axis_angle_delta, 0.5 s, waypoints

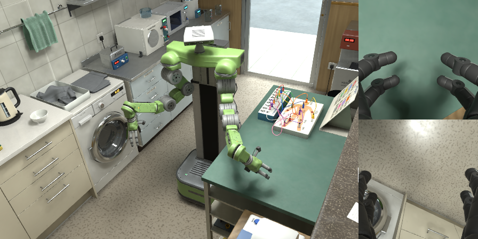R 396 -342 751, -2 3 -100, 87 48 0, 126, tips 18 -74 147, 18 74 147, -18 74 147, -18 -74 147. L 480 579 876, -46 43 -78, 42 88 23, 57, tips 18 37 138, 18 -36 138, -18 -35 136, -18 36 138. Base. Camera 1706 896 2111, -68 -45 -57, -49 86 -9

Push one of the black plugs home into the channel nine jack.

right position: 0.0 0.0 0.0; thumb: 0.0 0.0 0.0; index: 0.0 0.0 0.0; middle: 0.0 0.0 0.0; ring: 0.0 0.0 0.0
left position: -2.9 5.7 1.7; rotation: 0.53 -0.47 0.71 40.2; gripper: 3.8; thumb: 0.0 -0.8 -0.2; index: 0.0 1.4 -1.0; middle: 0.0 1.5 -0.9; ring: 0.0 -1.4 -1.0
base: 0.0 0.0 0.0
